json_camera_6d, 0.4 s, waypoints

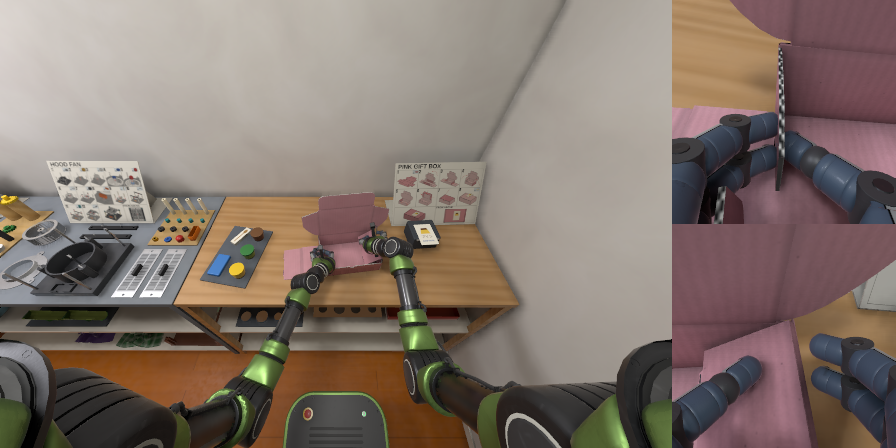R 158 54 964, 10 -20 98, 97 -20 -14, 30, tips 0 -23 145, 12 24 147, -12 24 147. L -62 117 961, -13 -34 93, 99 -10 11, 0, tips 0 4 143, 12 -10 146, -12 -9 146. Base. Head 0 48. Camera 838, 0 -67 -74
{"right": {"position": [0.158, 0.054, 0.964], "rotation": [-0.221, -0.960, -0.174, 0.970, -0.198, -0.139], "gripper": 0.030, "thumb": [0.000, -0.023, 0.145], "index": [0.012, 0.024, 0.147], "middle": [-0.012, 0.024, 0.147]}, "left": {"position": [-0.062, 0.117, 0.961], "rotation": [-0.054, -0.937, -0.345, 0.990, -0.096, 0.105], "gripper": 0.000, "thumb": [0.000, 0.004, 0.143], "index": [0.012, -0.010, 0.146], "middle": [-0.012, -0.009, 0.146]}, "base": [0.000, 0.000, 0.000], "head": [0.001, 0.837]}

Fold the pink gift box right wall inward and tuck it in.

{"right": {"position": [0.154, 0.057, 0.967], "rotation": [-0.143, -0.983, -0.113, 0.990, -0.144, 0.002], "gripper": 0.041, "thumb": [0.000, -0.030, 0.145], "index": [0.012, 0.028, 0.147], "middle": [-0.012, 0.027, 0.147]}, "left": {"position": [-0.061, 0.122, 0.967], "rotation": [-0.050, -0.938, -0.344, 0.991, -0.090, 0.101], "gripper": 0.000, "thumb": [0.000, -0.022, 0.126], "index": [0.012, 0.012, 0.135], "middle": [-0.012, 0.013, 0.135]}, "base": [0.000, 0.000, 0.000], "head": [0.003, 0.838]}
